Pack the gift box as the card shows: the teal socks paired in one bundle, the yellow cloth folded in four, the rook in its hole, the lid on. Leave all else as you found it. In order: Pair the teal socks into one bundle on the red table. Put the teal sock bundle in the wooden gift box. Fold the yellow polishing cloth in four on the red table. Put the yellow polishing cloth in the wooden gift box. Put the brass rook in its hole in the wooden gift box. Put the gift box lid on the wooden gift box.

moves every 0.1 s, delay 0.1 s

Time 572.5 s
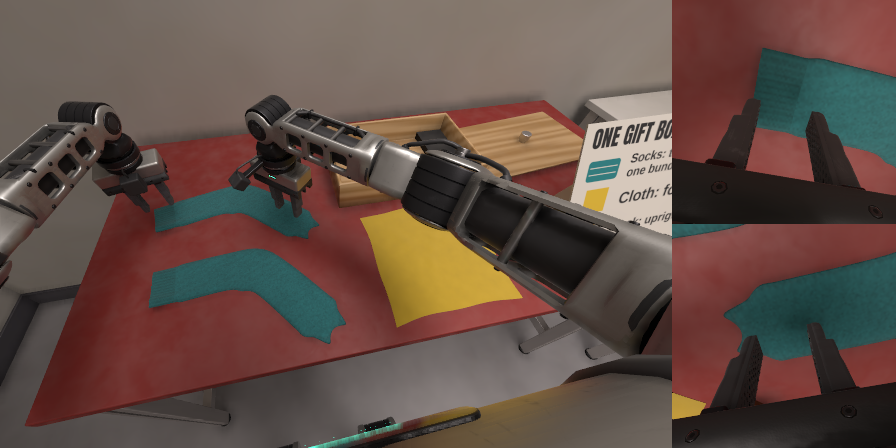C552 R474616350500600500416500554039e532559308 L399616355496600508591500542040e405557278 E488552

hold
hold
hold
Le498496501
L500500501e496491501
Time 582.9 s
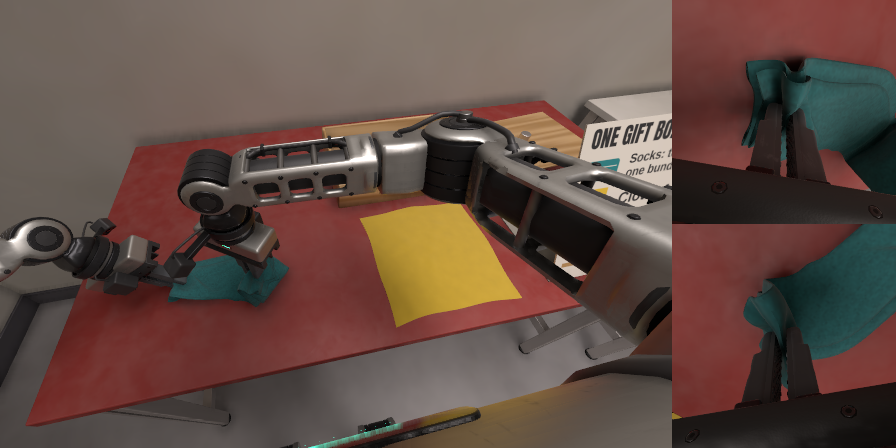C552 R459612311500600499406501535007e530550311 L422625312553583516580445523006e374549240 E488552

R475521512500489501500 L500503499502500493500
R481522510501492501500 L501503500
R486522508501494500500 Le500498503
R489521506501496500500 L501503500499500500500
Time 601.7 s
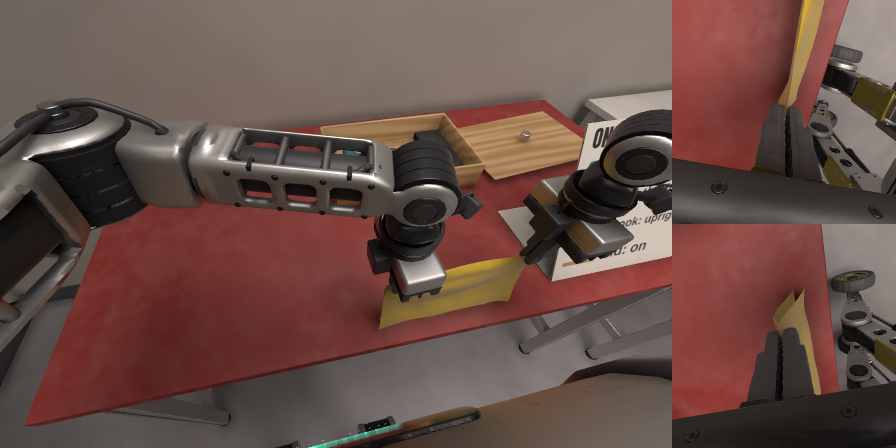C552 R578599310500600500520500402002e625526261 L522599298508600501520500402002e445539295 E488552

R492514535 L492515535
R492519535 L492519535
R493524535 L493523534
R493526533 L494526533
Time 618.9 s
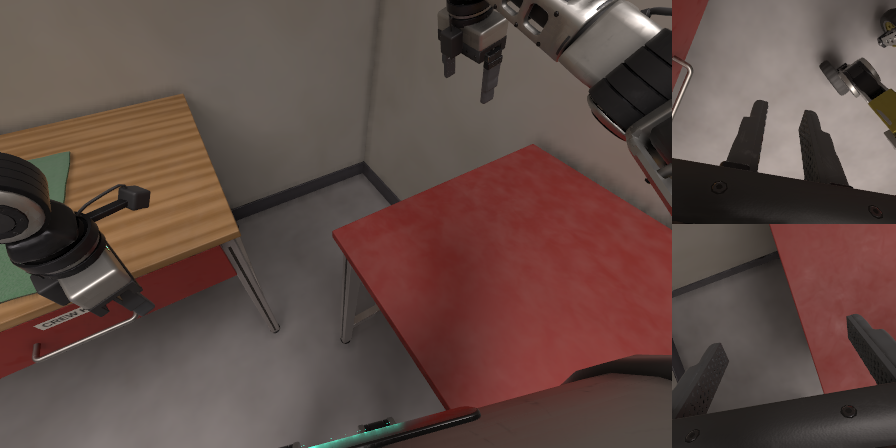C552 R564564384535593514537500407100e575531316 L427596290500600500574500433028e372530241 E488552

B500500553
B500500547
B500500541
R501500499 B500500535
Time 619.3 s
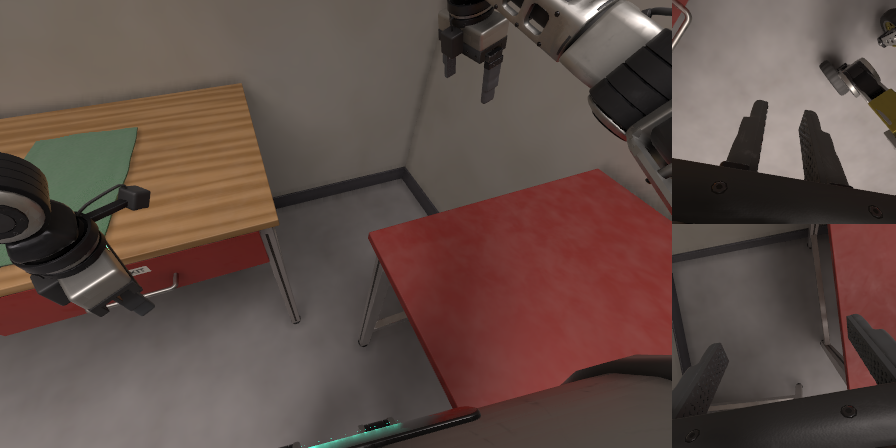C552 R564564384535593514537500407100e576531315 L428596290500600500574500433028e372530243 E488552

B500500529
R501500500 B500500522
L501500500 B500500515
R501500500 L501500501499501500500 B500500508
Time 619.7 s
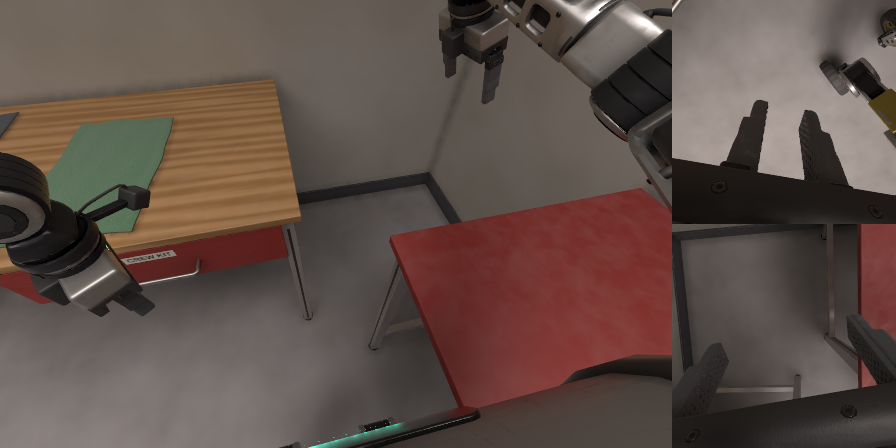C552 R565564384535593514537500407100e577531314 L428596290500600500574500433028e372531244 E488552

B499500502
L500500500500500500500 B493500500
B485500500
B477500500
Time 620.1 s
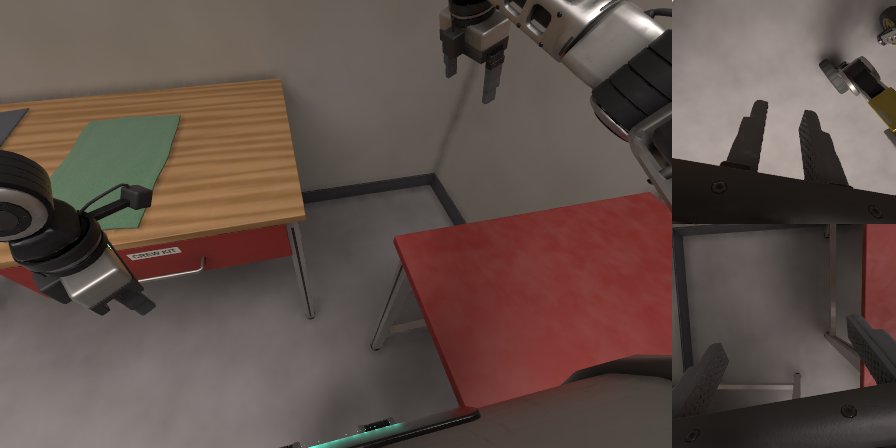C552 R565565383535593514537500407100e578531312 L428596290500600499574500432028e373530243 E488552

B469500500
B462500500
B456500500
B450500500
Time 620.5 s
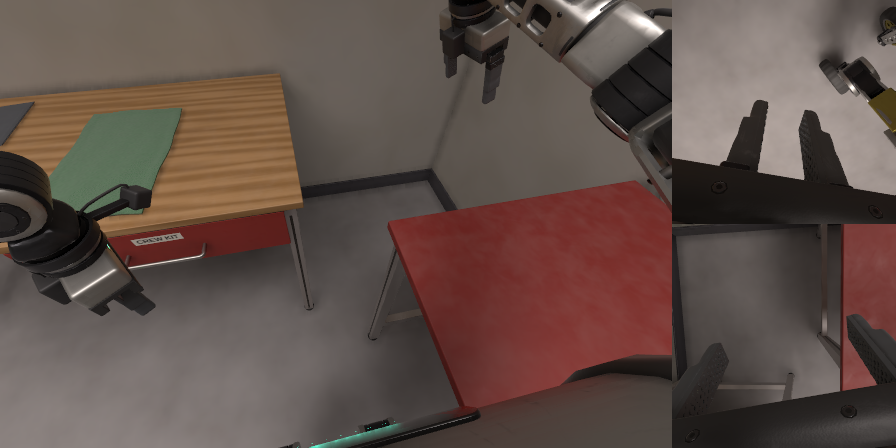C552 R565564383535593514537500407100e578531311 L428596290500600499574500432028e373530242 E488552

B444500500
B439500500
B435500500
B433500501
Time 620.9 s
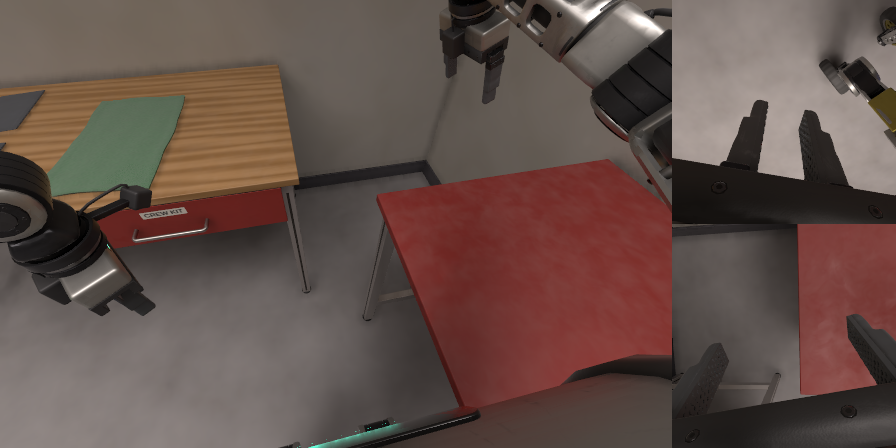C552 R565564383535593514537500407100e578531310 L428596290500600499574500432028e373531241 E488552

B431500501
B430500500
B430500500
B431500500
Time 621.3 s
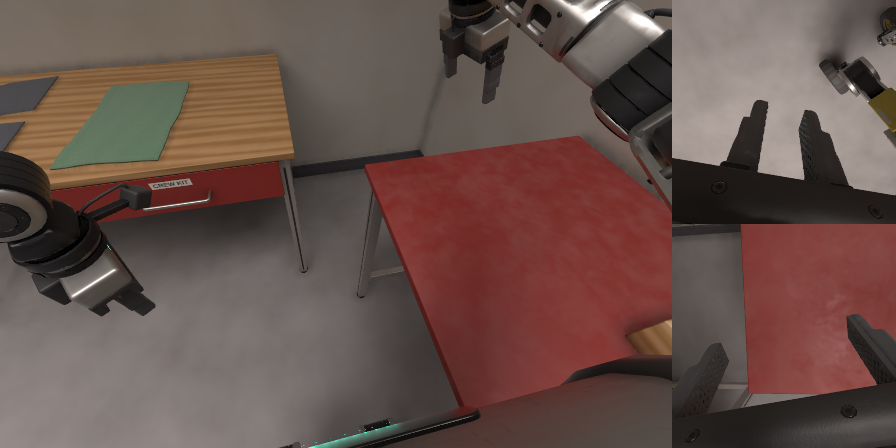C552 R565564384535593514537500407100e578531310 L428596290500600500574500432028e373531241 E488552

B433500500
B435500500
B439500500
B443500500
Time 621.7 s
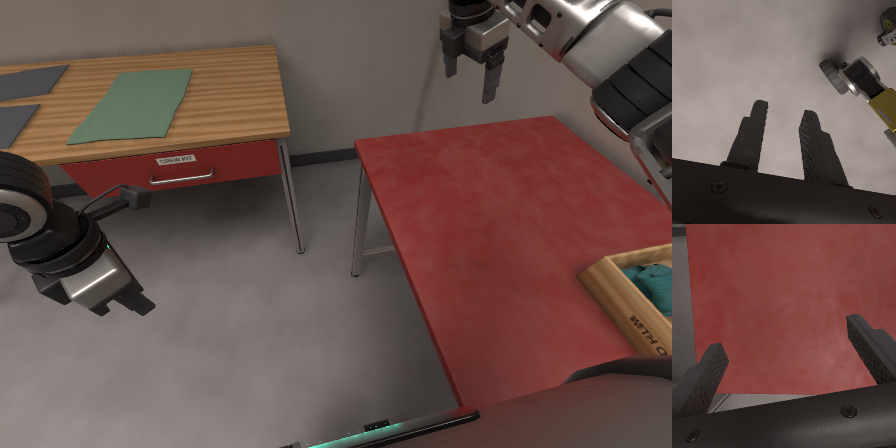C552 R565564384535593514537500407100e578531311 L428596290500600500574500432028e373531242 E488552

L500500501 B449500500
B455500500
B461500500
B468500500
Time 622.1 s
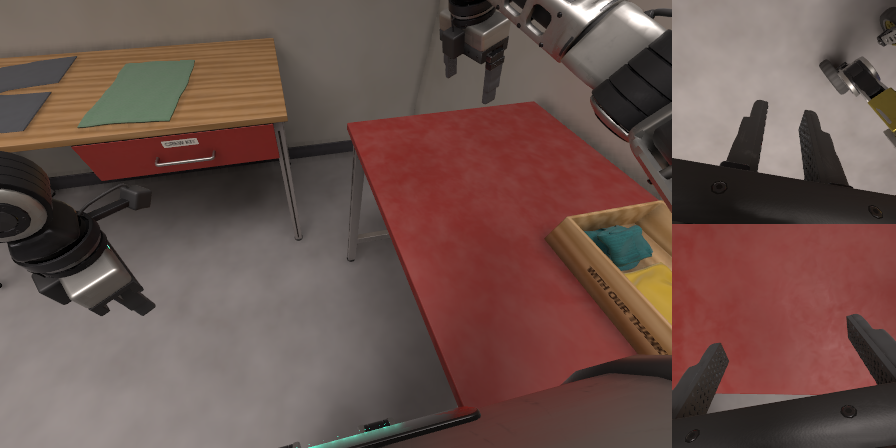C552 R565564384535593514537500407100e578531312 L428596290500600500574500432028e373531243 E488552

B476500500
B484500500
B492500500
B498500496
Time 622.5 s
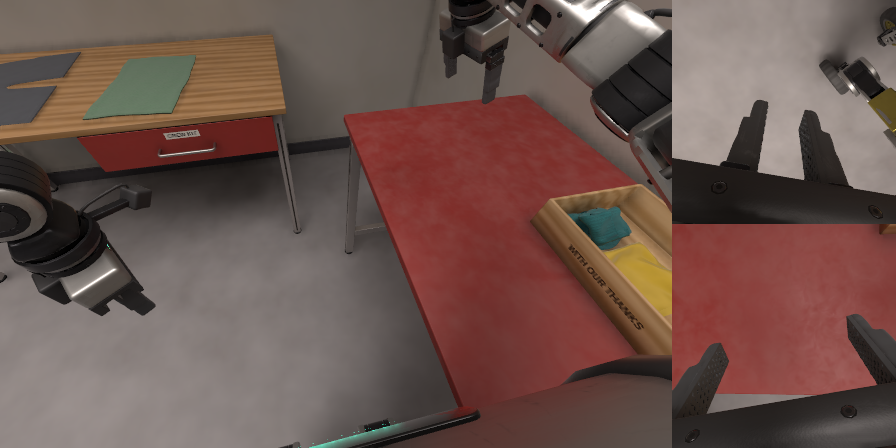C552 R565564384535593514537500407100e578531314 L428596290500600500574500432028e372531245 E488552

B500500485
B500500469
R502500499500501500500 L501500500 B500500454
R503500499 B500500443
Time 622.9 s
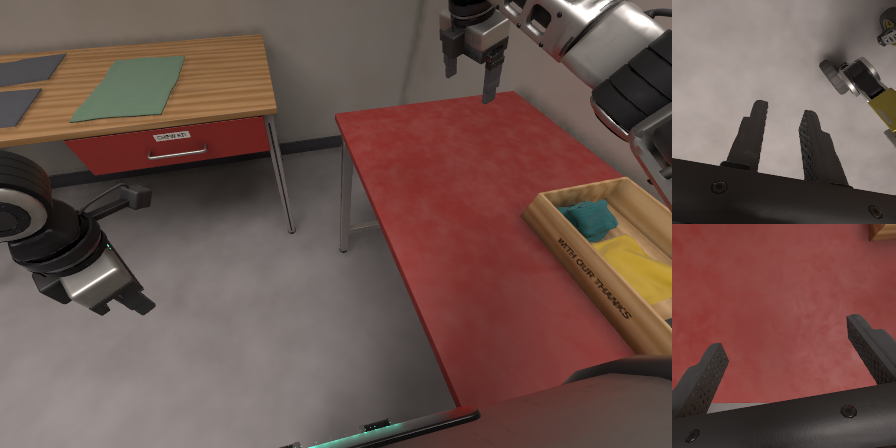C552 R565564383535593514537500407100e580531312 L428596290500600500574500432028e373531248 E488552

L501500501 B500500435
B500500431
B499500430
B499500432
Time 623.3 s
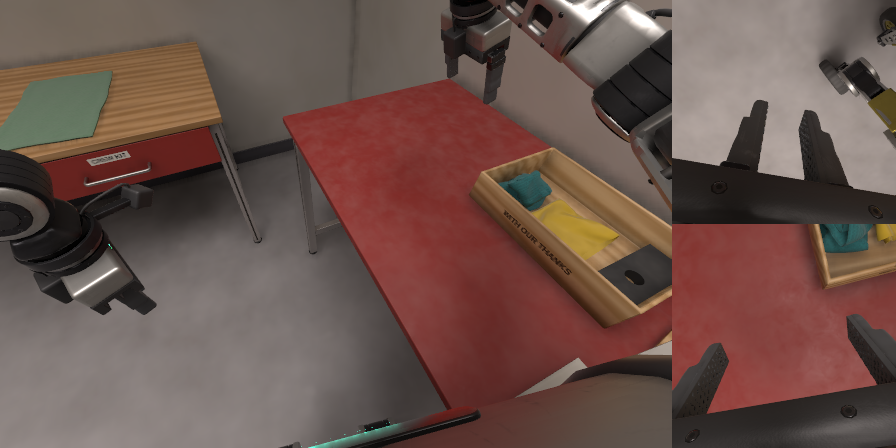C552 R565564383535593514536500407100e580531311 L428596290500600499574500432028e373531249 E488552

B500500439
B500500449
B500500462
B500500476
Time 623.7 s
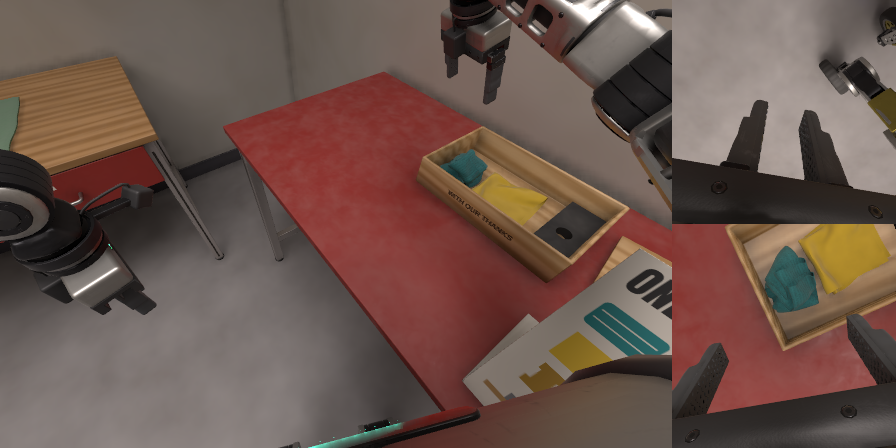C552 R565564383535593514536500407100e579531313 L428596290500600499574500432028e373531247 E488552

R499500500 L499500499
R498500501
hold
hold
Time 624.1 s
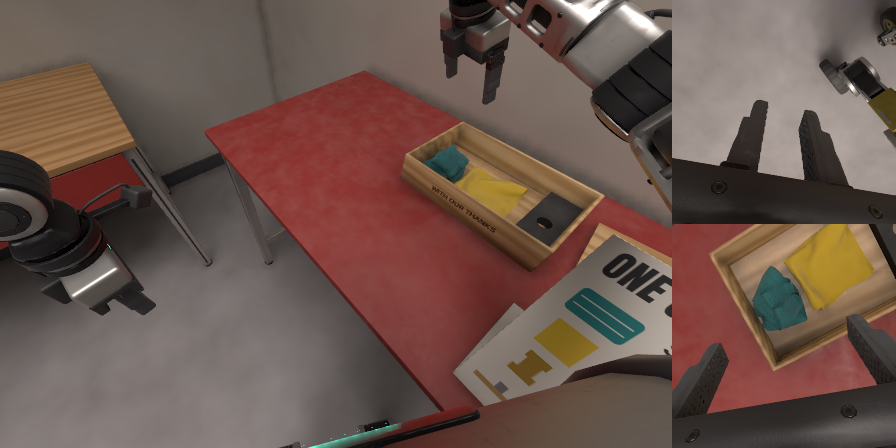C552 R565564384535593514536500407100e577531314 L428596290500600500574500432028e373531245 E488552

hold
E497499
E480496
E450492
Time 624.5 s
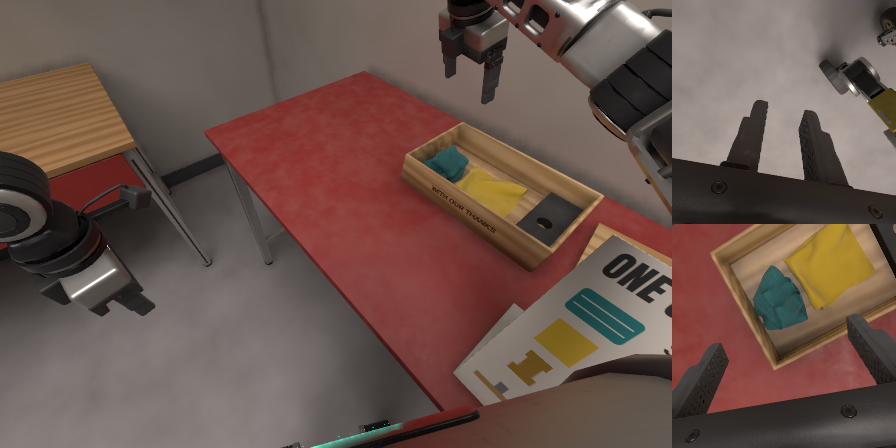C551 R562564385535593514538500408100e576531315 L427596288500600500575500434028e372531242 E487552

E416487
E388482
E372479
E372479
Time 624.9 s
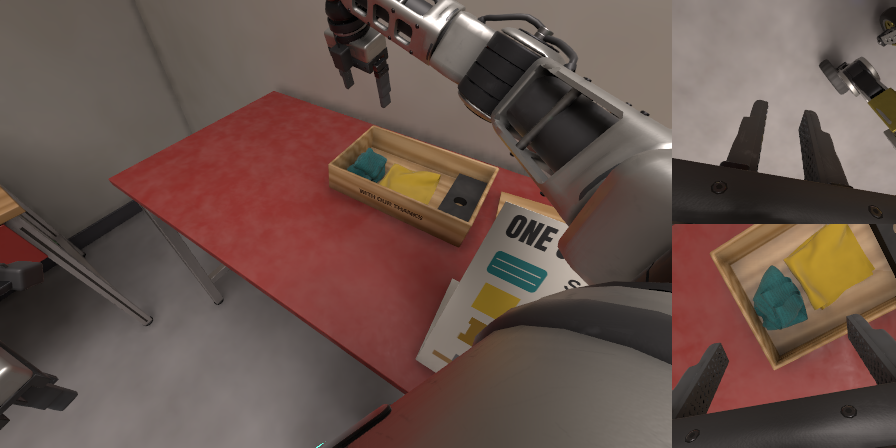C547 R493566396526593527573500431100e534533339 L409597253500600499596500470028e378532189 E463548

E388482
E419487
hold
hold
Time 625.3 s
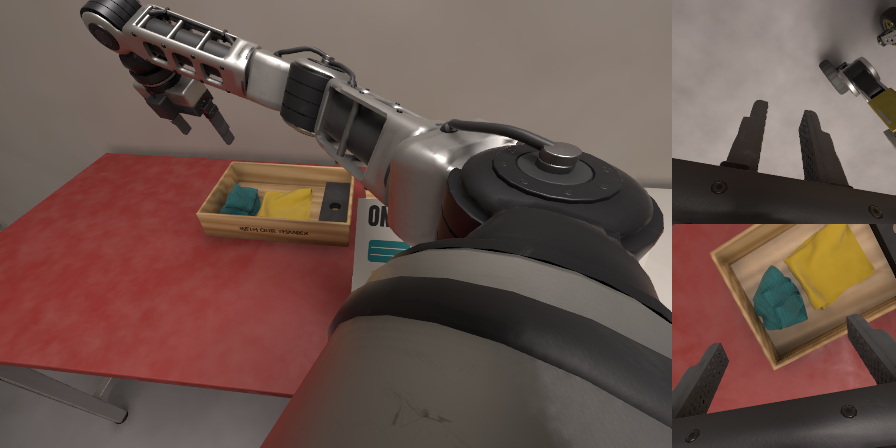C544 R427567380513593535594500465100e488534343 L407599215500600500599500510028e404533144 E439544

hold
hold
hold
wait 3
Re501495501
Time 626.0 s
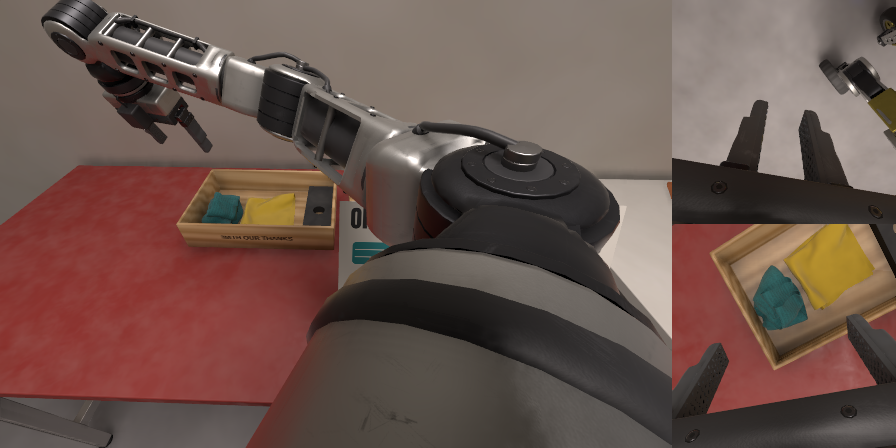C544 R424567378512593536595500468100e485534343 L407599213500600500599500513028e406533142 E438544

Re503487503
Re503487503
Re503489502 Le500501500
hold
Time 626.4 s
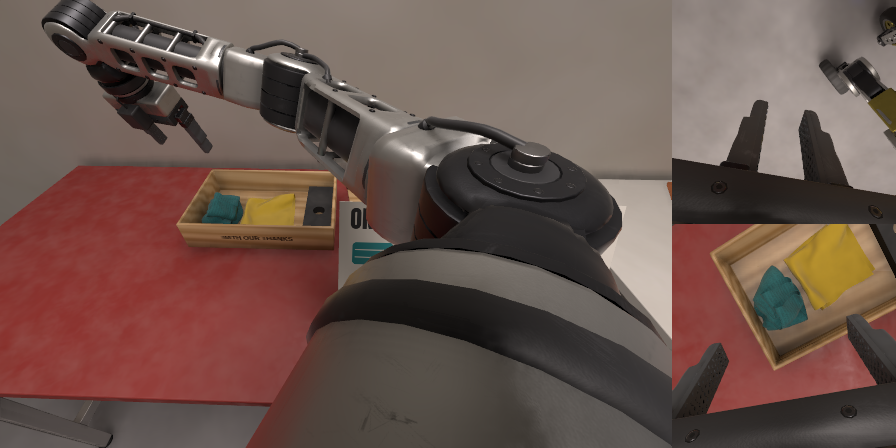C544 R424567378512593536595500467100e487529343 L407599213500600500599500513028e406533142 E438544

hold
hold
R514506502500502500497
R530512504500504500500e530505516
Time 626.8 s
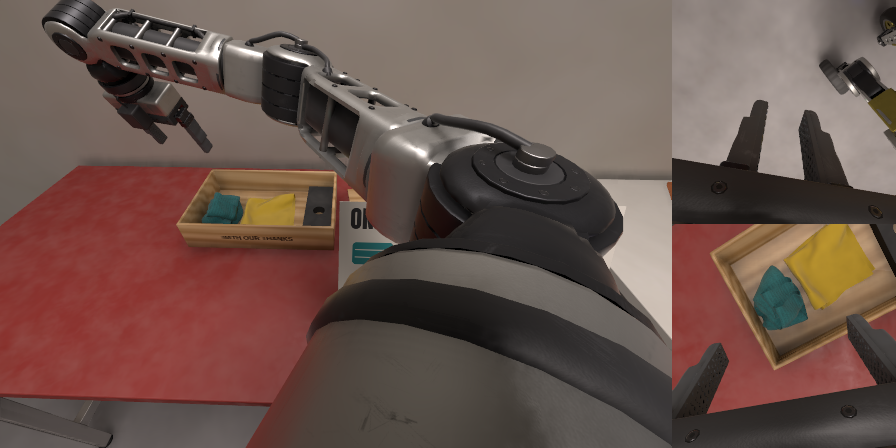C544 R425568378512593536595500467100e489530345 L407599213500600500599500513028e406534142 E438544

R543516507500505500500
R549518508500506500495
R551520507500507500500
R552520507500507499497
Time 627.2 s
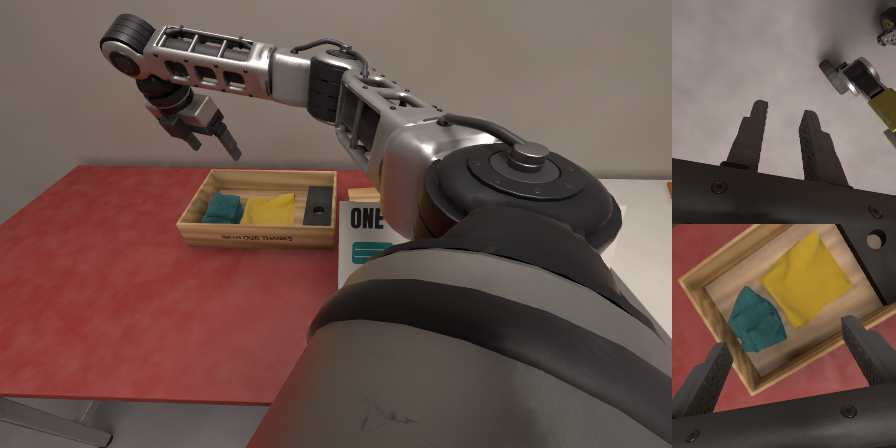C544 R444575381515592535591501460092e509533351 L407599213500600500599500513028e406534142 E438544

R552520508499507499500
R552519508499507500497
R552519506500508500500
R552518505500508499497
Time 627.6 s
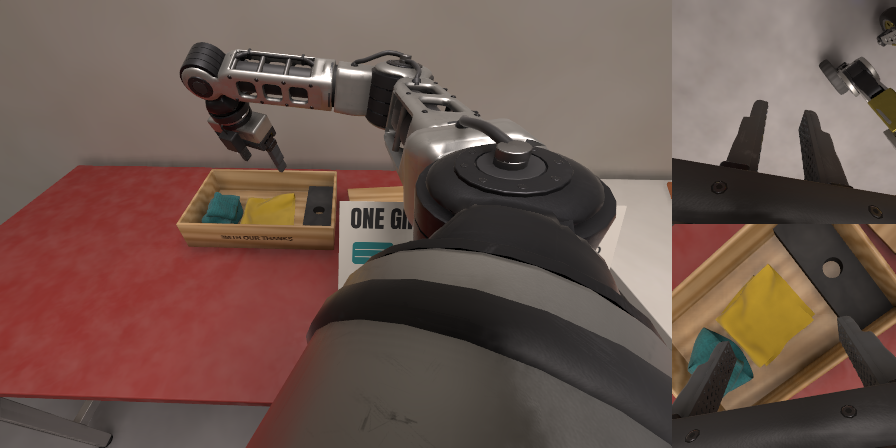C544 R467583384519592533587500450086e530535352 L407599213500600500599500513028e406534142 E438544

R553517503500509499500
R554517501500511499496
R555515499500513499500
R554513498500514499497
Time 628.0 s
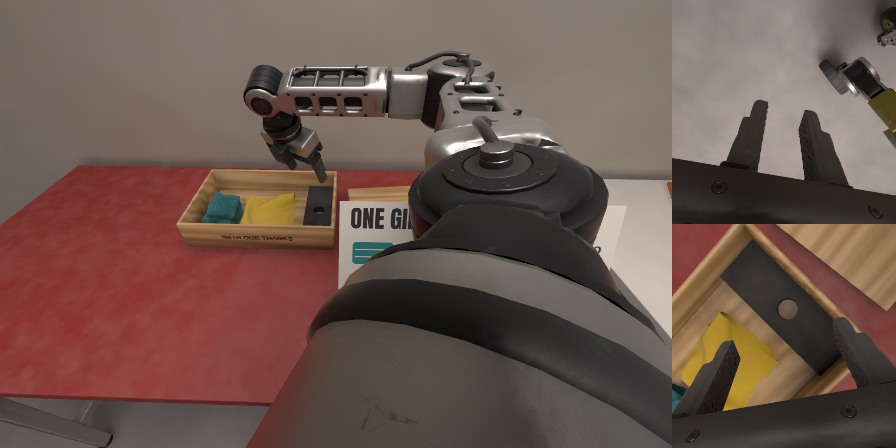C544 R490591384525592531578500438079e548533348 L407599213500600500599500513028e406534142 E438544

R554512495500516500500
R555511492500517499500
R554508490500518499500e532489483
R551506488500519499495
